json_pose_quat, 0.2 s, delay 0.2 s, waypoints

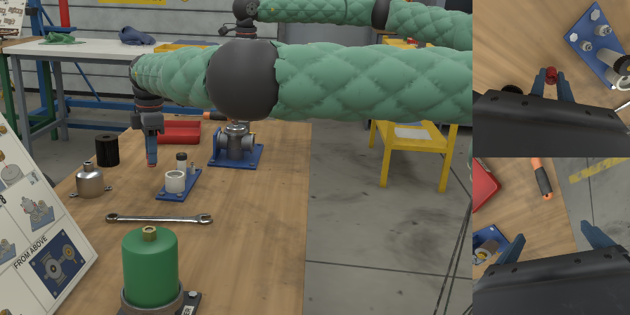R 822 -379 161, 0 0 -100, 0 -100 0, 110. L 916 108 40, 0 1 -100, -61 79 1, 22. Camera 399 1098 467, 27 -89 -36, -95 -30 2
{"right": {"position": [0.822, -0.379, 0.161], "rotation": [0.000, 1.000, 0.000, -0.001], "gripper": 0.110}, "left": {"position": [0.916, 0.108, 0.040], "rotation": [0.000, 0.322, -0.947, -0.004], "gripper": 0.022}}

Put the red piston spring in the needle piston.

{"right": {"position": [0.822, -0.379, 0.162], "rotation": [0.001, 1.000, 0.000, -0.001]}, "left": {"position": [0.863, 0.062, 0.109], "rotation": [-0.002, 0.241, -0.971, -0.003], "gripper": 0.000}}
